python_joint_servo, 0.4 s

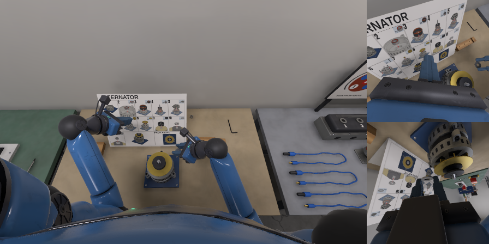R joints -28 -10 126 25 -82 144, 380 52 175, 25 62 -75, -93 38 0, 27. L joints 29 -3 136 39 -104 139, 456 264 267, 59 -38 -71, -53 -85 0, 0. Torso joints 787. Base. Camera 99 5 849, 53 4 -84, 8 -100 0
right.servo_j([-0.493, -0.174, 2.195, 0.439, -1.430, 2.521])
right.gripper.move(0.027)
left.servo_j([0.498, -0.048, 2.368, 0.685, -1.807, 2.429])
left.gripper.move(0.000)
torso.move(0.787)
base.move(0.000, 0.000, 0.000)

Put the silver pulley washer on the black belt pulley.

right.servo_j([-0.712, -0.094, 2.166, 0.433, -1.471, 2.551])
right.gripper.move(0.000)
